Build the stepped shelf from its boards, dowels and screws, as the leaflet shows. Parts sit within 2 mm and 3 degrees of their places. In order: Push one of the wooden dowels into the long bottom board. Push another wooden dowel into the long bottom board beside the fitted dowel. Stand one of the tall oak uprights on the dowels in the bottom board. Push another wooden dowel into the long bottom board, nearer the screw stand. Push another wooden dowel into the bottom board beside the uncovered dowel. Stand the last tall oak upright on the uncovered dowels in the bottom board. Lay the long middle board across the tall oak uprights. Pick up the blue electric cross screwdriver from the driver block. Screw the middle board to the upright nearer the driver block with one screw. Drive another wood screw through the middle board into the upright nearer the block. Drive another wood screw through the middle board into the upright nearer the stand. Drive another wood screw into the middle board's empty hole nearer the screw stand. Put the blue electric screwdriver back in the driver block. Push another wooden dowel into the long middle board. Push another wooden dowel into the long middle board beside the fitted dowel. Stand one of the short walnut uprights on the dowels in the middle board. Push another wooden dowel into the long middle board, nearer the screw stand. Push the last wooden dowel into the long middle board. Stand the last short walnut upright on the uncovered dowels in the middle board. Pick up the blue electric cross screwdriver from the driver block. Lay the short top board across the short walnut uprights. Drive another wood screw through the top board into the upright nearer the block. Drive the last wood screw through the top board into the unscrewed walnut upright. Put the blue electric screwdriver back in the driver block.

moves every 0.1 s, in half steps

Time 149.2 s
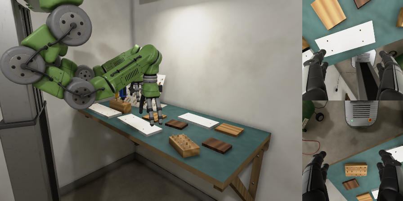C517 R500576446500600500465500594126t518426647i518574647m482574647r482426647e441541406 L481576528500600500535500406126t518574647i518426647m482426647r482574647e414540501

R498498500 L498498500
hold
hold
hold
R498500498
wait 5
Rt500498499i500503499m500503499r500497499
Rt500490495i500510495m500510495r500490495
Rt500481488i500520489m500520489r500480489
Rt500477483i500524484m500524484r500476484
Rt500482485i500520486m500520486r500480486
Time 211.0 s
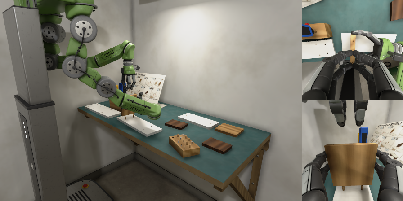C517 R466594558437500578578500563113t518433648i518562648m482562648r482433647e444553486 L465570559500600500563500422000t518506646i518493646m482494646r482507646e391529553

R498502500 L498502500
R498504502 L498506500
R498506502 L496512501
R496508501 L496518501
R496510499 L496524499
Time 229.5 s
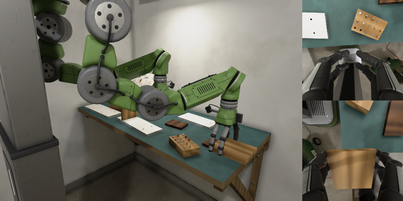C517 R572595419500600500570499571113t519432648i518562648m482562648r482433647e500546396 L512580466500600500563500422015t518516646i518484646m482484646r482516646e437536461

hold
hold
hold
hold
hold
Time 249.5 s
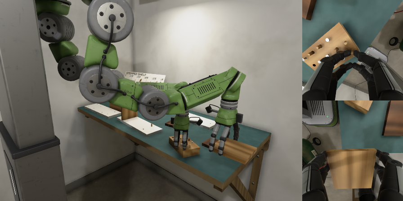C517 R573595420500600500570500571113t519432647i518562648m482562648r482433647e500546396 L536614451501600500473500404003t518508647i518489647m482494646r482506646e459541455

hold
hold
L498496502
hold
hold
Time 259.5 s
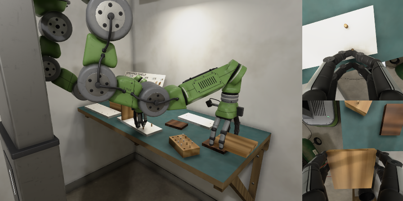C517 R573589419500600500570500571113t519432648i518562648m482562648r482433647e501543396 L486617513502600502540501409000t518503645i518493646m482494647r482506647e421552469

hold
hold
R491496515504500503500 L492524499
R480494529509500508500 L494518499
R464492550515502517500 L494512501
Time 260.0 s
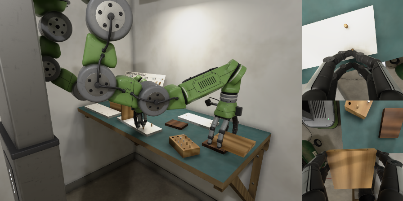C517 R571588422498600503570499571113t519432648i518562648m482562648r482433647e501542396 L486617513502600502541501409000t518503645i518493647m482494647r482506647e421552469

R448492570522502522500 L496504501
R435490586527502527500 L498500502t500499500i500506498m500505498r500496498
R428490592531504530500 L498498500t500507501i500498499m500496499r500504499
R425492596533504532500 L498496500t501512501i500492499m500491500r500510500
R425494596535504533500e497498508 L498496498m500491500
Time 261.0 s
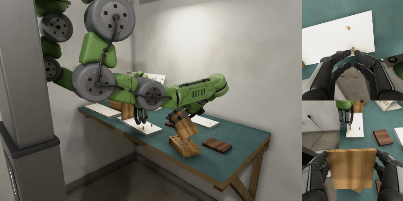C517 R534586471452570553574500567113t519432648i518562648m482562648r482433647e497540400 L487609514500600500543500410005t518510647i518489646m482489646r482511646e422549470

R425502598535504531500 L516402511500488500500t500495500i500504500m500504500r500495500
R427502598537504531500 L520390514500486500500t500496500i500504500m500504500r500495500
R427504598537504531500 L522384514500484500500t500497500i500504500m500504500r500496500
R425504596535504529500 L522382514500482500500t500498499i500503499m500503499r500497499
R425504596535504529500 L522382514500484502500t500494497i500508496m500509496r500491496
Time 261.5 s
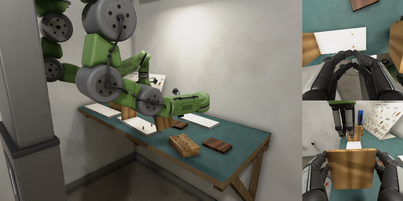C517 R515586497439535571576501565113t519432648i518562648m482562648r482433647e495547405 L492581517501600501554500416000t518506647i518492647m482493647r482506647e429537475

R428506594535506529500 L520392512498486502500t500495498i500506497m500506497r500494497
R433508587534506527500 L516408511498488500500i500505498
R445512569527504521500 L511432508500490500500
R460516550518504513500 L506458503500494500500
R477516526511502508500t500534503r500579486 L502488500m500505498r500495498
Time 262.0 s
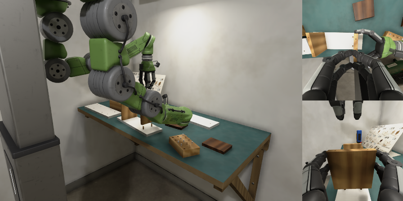C517 R499589518437503577577501563113t519432648i518562648m482562648r482433647e496552415 L496560520500600500562500422000t518505647i518493646m482494646r482506647e435522479

R490514510 L498514498
L498536498t500497498
L498548498i500505498
R498498498 L498542498m500504498
L498530498r500496498
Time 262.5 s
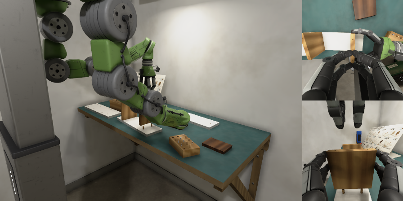C517 R498590519437500578578501563113t519432648i518562648m482562648r482433647e496552417 L496568520500600500563500422000t518505646i518493646m482493646r482506647e435528479

L498514498
hold
Li500504498
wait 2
Lt500497499
hold
Lm500504498
R500498498
hold
R498498498 Lt500498498
hold
R498500498 L498500498
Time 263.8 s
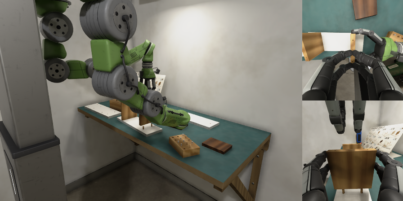C517 R498591519437500578578501563113t519432648i518562648m482562648r482433647e496552417 L496570520500600500562500422000t518506646i518493646m482493646r482506646e435530479

R498502498 L498504498r500497498
R496504497502502500500 L498510498t500497499
R496508497 L498514498500498500500m500503498
R496512497502500502500 L498520498e498504498
R496510497 L498524498i500503499
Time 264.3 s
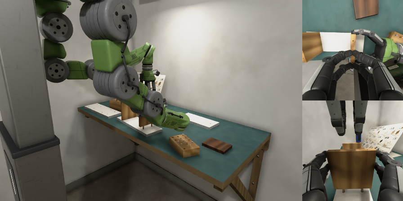C517 R498593519437499578578501563113t519432648i518562648m482562648r482433647e497553418 L496574520500600500563500422000t518506646i518493646m482493646r482506646e434531478

R496510497 L498528498
R498508498 L500528498502500500500
R498508498 L500524498
R497510495 L498522498
R494512497 L498518498
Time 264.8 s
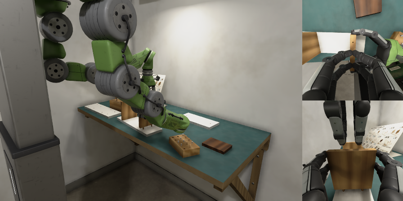C517 R498595519437498578578501563113t519432648i518562648m482562648r482433647e498553419 L496581520500600500563501422000t518506646i518493646m482493646r482506646e434535478

R494512497 L500512500
L500506502
hold
L498500500
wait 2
L500500500
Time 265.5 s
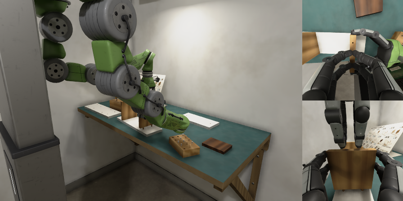C517 R498595519437498578578501563113t519432648i518562648m482562648r482433647e498553419 L496583520500600500563501422000t518506646i518493646m482493646r482506646e434536478

Ri500435489r500580485 L500504500
R497512495 L500508500
R497514495 L500512502
R495518495 L498516502t500498499
R495520495 L498518500m500504499
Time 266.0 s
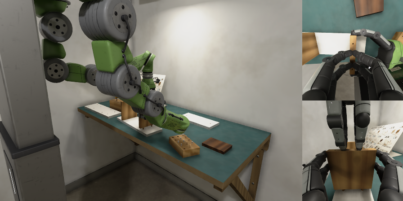C517 R498595519437498578578501563113t519432648i518562648m482562648r482433647e498553420 L496585520500600501563500422000t518506646i518493646m482493646r482506646e434537478

R495522495 L498522500t500494498i500508497m500508497r500492497
R494524497 L496526499t500493497i500509496m500510496r500491496
R494528497 L496530499
R495530495t499541502i500433488r500571490 L496534501
R495532495 L494538501r500491497
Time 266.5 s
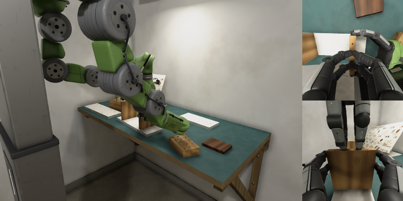C517 R498597519438498578578500563113t519433648i518562648m482562648r482433647e500553422 L497586520501600501563500422000t518505645i518493645m482494645r482505645e434538478

R495534495 L494542501i500509497m500510497
R495536495 L494546501t500493498i500510497
R495538495 L494550501
R495540495 L492554501
R495540495 L491556502
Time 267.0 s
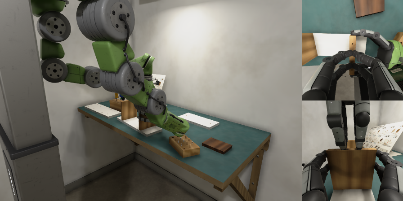C517 R498599519438497578578500563113t520433648i518562648m482562648r482433647e501552424 L497588520502600502563500422000t518504646i518493646m482493645r482505645e433539478

R495540495 L491558502
hold
R495538495 L491558502
hold
hold
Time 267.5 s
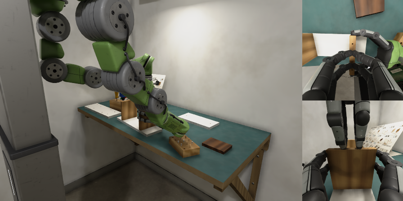C517 R498599519438497578578499562113t520433648i518562648m482562648r482433647e502552425 L497588520502600502563500422000t518504646i518493646m482494645r482505645e434539478

R494530497 L492548501
R496524497 L494536501
R496518497 L496522499
R496510497t499531504i500448496m500448496r500555498 L496510499
R498504498t500510502i500482502m500482502r500519503 L496500497t500498499i500505498m500505498r500496498
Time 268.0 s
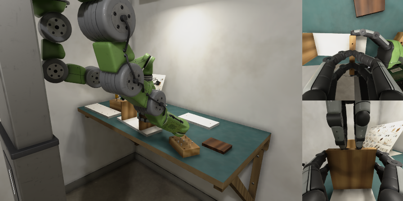C517 R498599519438498578578500562113t520432648i518562648m482562648r482433647e500553422 L497588520500600501563501422000t518504646i518493646m482494646r482505646e434539478

R498500498t501500500i500501500m500501500r500499500 L498492498t500506500i500497499m500497500r500504500
R498500498t500499500 L498488498t500511500i500492500m500491500r500510500
Rt500499500i500502500m500502500r500499500 L498486498i500491501m500491501r500510501
Rt500499501i500502501m500502501r500499501 L496488497i500493501
Rt500496500i500507500m500507500r500495500 L496488497
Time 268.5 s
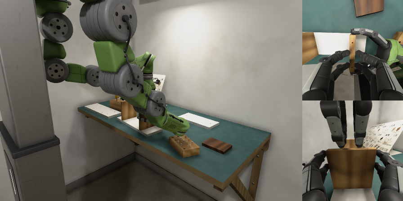C517 R498599519437499578578501563120t520429647i518565647m482565647r482430646e499553421 L497585520500600500563500422014t518515646i518485647m482485647r482515646e433537477

Rt499492498i500512498m500512498r500491498 L498482498
Rt498494497i500511497m500510497r500494498 L498478498t500503500i500497500m500497500r500503500
R501500494 L500480500t500509501i500492500m500491500r500508500
R506500487m500503498 L498486500t500514501i500487500m500486500r500513500
R515498476498502498500 L498492498t500515500i500484500m500484500r500516500
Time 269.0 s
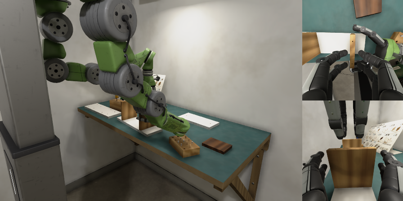C517 R499599518437499578578501563126t519422644i518577645m482577645r482422644e499553421 L497581520500600500563500422030t518523647i518478647m482477647r482522647e434535478

R522494469497504495500
R525482464490508486500i500502499m500502500r500499500
R526468460482516476500m500501500 Lt500502500
R521452461473524469500i500501499
R517440464466530463500
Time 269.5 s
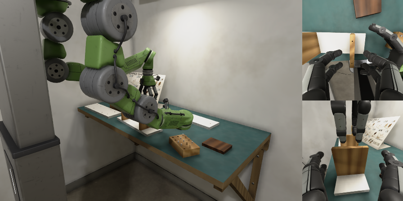C517 R506594509448519583584496553126t518421644i518579644m482579644r482421644e489553404 L497580520500600500563501422052t518534647i518466647m482466647r482534647e434535478

R516432466461534458500e425472423
R516430466455536455500
R521428465449536456500
R520426467447538458500e477460480
R520428469448536462500e497478504
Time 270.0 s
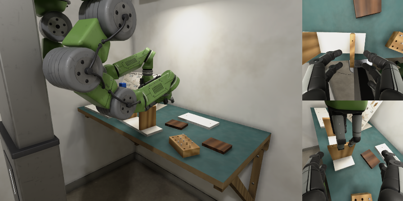C517 R512576500491565575593478530126t518422644i518579644m482578644r482421644e475543390 L496580520500600500563500422052t518534647i518466647m482466647r482534647e434534478

R519438473451534467500e511492530
R516452479460528474500
R509468483470520484500
R504484491483510493500
R501494496492502497500
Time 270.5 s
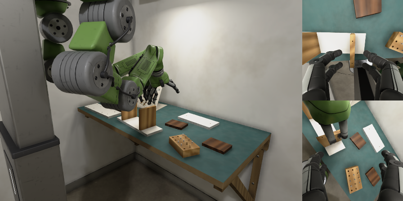C517 R517565495520583552593467517126t518422644i518579644m482578644r482421644e476539396 L497580520500600500563501422052t518534647i518466647m482466647r482534647e434535478

R499502496
hold
hold
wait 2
R498502500
hold
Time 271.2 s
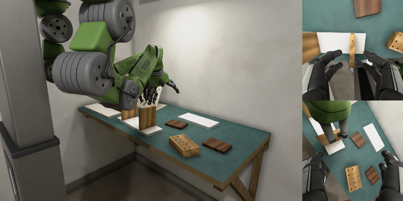C517 R517566495520584551593467518126t518422644i518579644m482578644r482421644e477539396 L497580520500600500563501422052t518534647i518466647m482466647r482534647e434535478

hold
hold
B501501501
R498500500 B504506507
R498500500 B508516516
B514527527
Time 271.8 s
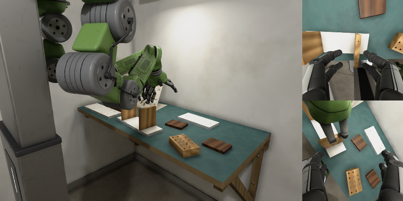C517 R513565501518584552592467521126t518422644i518579644m482578644r482421644e476540400 L493580525499600501565501424052t518534647i518466647m482466647r482534647e432535481

B519536537
B523544546
B525552553
B528557557
B529560561
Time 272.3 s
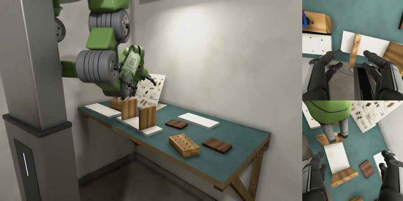C517 R484566544509584554587467537126t518422644i518579644m482578644r482421644e468540435 L460581564499600500578501438052t518534647i518466647m482466647r482534647e410535507

B530561563
B529561563
B528559560
B527555557
B525549551
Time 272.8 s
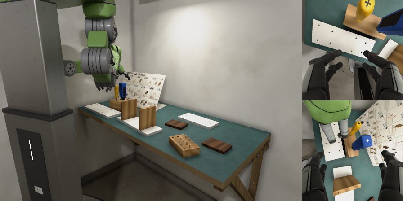C517 R440566586497584554576467556126t518422644i518579644m482578644r482421644e448539476 L412581600500600500590500456052t518534647i518466647m482466647r482534647e376535533

B522542544
B517534535
B512524525
B507514514
hold
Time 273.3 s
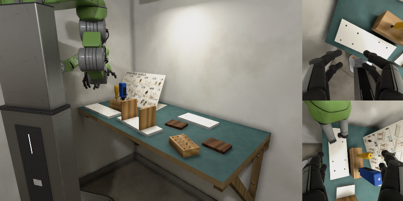C517 R418566601492584554570467563126t518422644i518579644m482578644r482421644e435540495 L388581613500600500594500465052t518534647i518466647m482466647r482534647e356535544

hold
hold
hold
hold
hold
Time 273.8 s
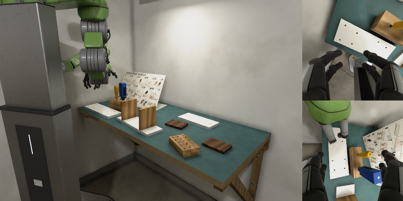C517 R419566601492584554571467563126t518422644i518579644m482578644r482421644e435540495 L389580612499600500594501465052t518534647i518466647m482466647r482534647e356535544

hold
hold
hold
hold
R498486502498500500500e498498512 L494500497500492500500
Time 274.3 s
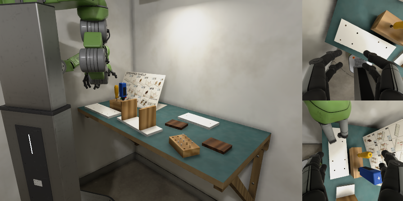C517 R419566601492584554571467563126t518422644i518579644m482578644r482421644e434540495 L389580612499600500594501466052t518534647i518466647m482466647r482534647e356535544

R493472507496500499500e494500531 L489500496500482500500e498500500
R487448516492500501500e490492553 L479502494500466500500e491508494
R484432521490500500500e487480571 L469504492500450500500e494506497
R481436527486500499500 L461504491500436500500e484518487
R476460528484500499500 L457504490502430500500
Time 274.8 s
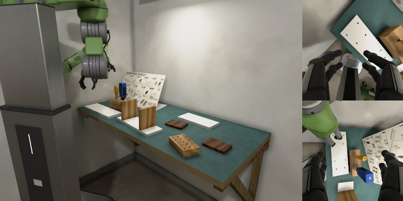C517 R415552606492589546570473565126t518422644i518579644m482578644r482421644e432535509 L382581611500600500600500507052t518534647i518466647m482466647r482534647e353537542

R472502529482500499500 L455506488500428500500
R472544529482500499500 L455506488500426500500
R473580527480498498500 L455504488500426500500
R471600527480500498500 L457506488500426500500
R469608525480500496500 L457506488500426500500e484506487
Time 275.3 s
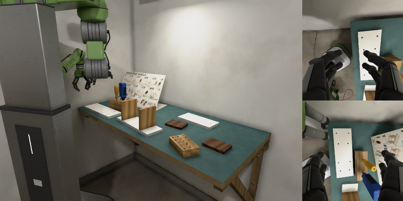C517 R407569614494596528570484569126t518422644i518579644m482578644r482421644e428531523 L370583608500600501573500568052t518534647i518466647m482466647r482534647e349543537

R468608520480500496500 L457506490500426502500e486498485
R467610516480500496500e489506526 L455504488500426502500e486500485
R467610512478500496500e490500521 L457504488500428500500e488508488
R468606508478500496500e489498528 L461504489500434500500e488504488
R469600504478500496500 L467504490500442500500
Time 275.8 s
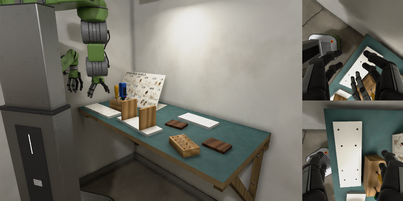C517 R399598617498600509570495572126t518422644i518579644m482578644r482421644e422531536 L359585606500600500518500598052t518534647i518466647m482466647r482534647e345544533

R475586502483500495500 L477502492500458500500
R482568499489500496500 L487502495500474500500
R492544497494500499500 L494500497
R499522496 L499498496500496502500
R503508496
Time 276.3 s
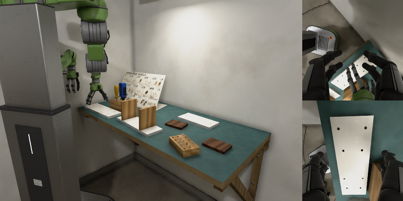C517 R395611617500600500570500572126t518422644i518579644m482578644r482421644e418531545 L356585605500600500500500600052t518534647i518466647m482466647r482534647e344545532

R501502496
hold
R500500498
hold
R502506498
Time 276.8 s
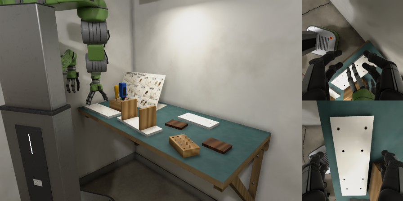C517 R395611617500600500570500572126t518422644i518579644m482578644r482421644e418531545 L356585605500600500500500600052t518534647i518466647m482466647r482534647e344545532

R502514498e499508506
R502524498
R500530500500498500500
R500534500
R500536498
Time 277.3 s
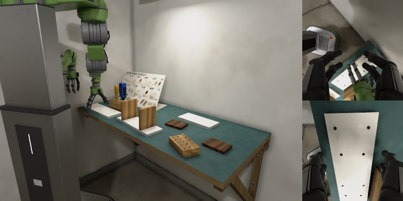C517 R395619617500600500569500572126t518422644i518579644m482578644r482421644e417533547 L356585605499600500501500600052t518534647i518466647m482466647r482534647e344545532

R500530498
R500522498
R503512496e499510504 Le500498502
R501508496
hold
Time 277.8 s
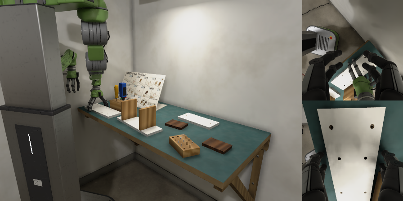C517 R395624617500600500569500572126t518422644i518579644m482578644r482421644e417535548 L356585605500600500501500600052t518534647i518466647m482466647r482534647e344545532

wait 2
Rt500507502i500495502m500493502r500508502
Rt500513502i500489502m500487502r500514502
Ri500489503
Rt500506501i500491502m500490501r500510501
Rt500501500i500490500m500498500r500500501
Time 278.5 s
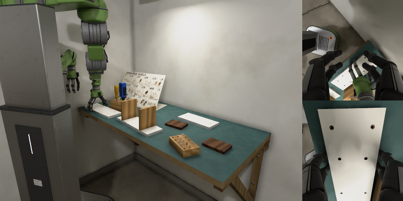C517 R395624617500600500569500572119t518433646i518568647m482567646r482434646e417535548 L356585605500600500501500600052t518534647i518466647m482466647r482534647e344545532

R502498498t500496501i500488503m500487503r500512503
Rt500515505i500463503m500461503r500540502
Rt500536504i500442496m500439494r500565492
Rt500542502i500436491m500434489r500573488
hold
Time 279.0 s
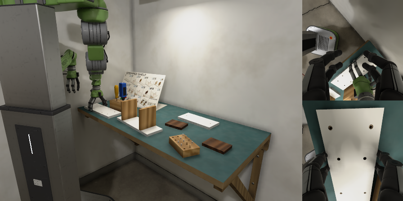C517 R395624618500600500569500572113t518434648i518563648m482563647r482434647e417535548 L356585605500600500501500600052t518534647i518466647m482466647r482534647e344545532

Ri500436491
Rm500434489
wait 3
R503496494
hold
hold
R502496498
hold
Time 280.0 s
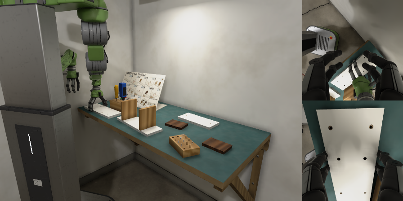C517 R396624617500600500569500572113t518434648i518563648m482563647r482434647e417535547 L356585605500600500501500600052t518534647i518466647m482466647r482534647e344545532

R500496498e496480509
R494496491e496488501
R487496483e494506491
R485496481e495520485 Le500500502
R485494481t500530504i500450498m500449497r500557497e496514487
